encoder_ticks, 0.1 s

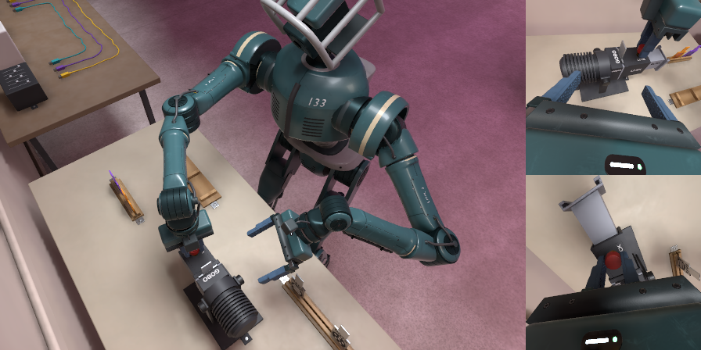R joints 93 -3 -83 48 -92 98 167, 557 26 182, -1 0 -100, -90 43 1, 26. L joints 37 55 -26 130 -119 67 18, 479 172 221, 66 -48 -58, -59 -81 0, 109. Torso joints 381. Base. Camera 751 418 1008, -46 -39 -79, -65 76 0
3105,2017,1104,2599,1005,3158,3944,26,2474,2674,1747,3524,689,2812,2256,109,381,0,0,2048

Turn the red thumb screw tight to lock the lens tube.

3105,2020,1104,2600,1005,3159,3947,17,2474,2673,1746,3525,688,2813,2256,109,381,0,0,2048
